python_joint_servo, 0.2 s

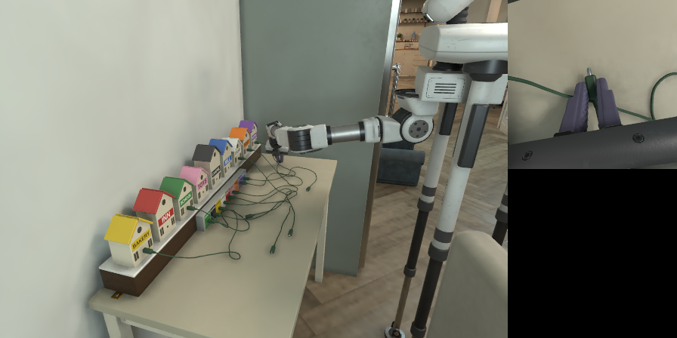R joints -18 82 99 81 -99 -54 32, 778 -338 35, 0 -50 -86, -100 0 0, 12. Torso joints 667. Base. Camera 381 1132 642, 32 -86 -40, -94 -33 -3
arm.servo_j([-0.313, 1.437, 1.724, 1.409, -1.735, -0.935, 0.566])
arm.gripper.move(0.012)
torso.move(0.667)
base.move(0.000, 0.000, 0.000)

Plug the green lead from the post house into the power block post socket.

arm.servo_j([-0.338, 1.506, 1.698, 1.460, -1.767, -0.964, 0.512])
arm.gripper.move(0.000)
